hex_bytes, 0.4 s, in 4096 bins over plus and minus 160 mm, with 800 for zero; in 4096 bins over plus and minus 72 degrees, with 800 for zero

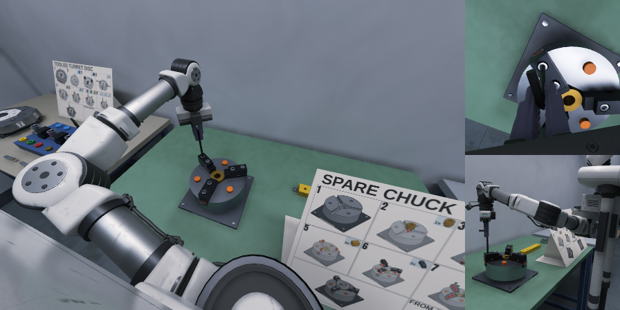R -128 361 474, 0 100 0, 94 0 34, 8. Base. Camera 613, 0 70 72, 100 0 0

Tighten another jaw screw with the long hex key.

8027F77DA7F67FF788FFF800800800
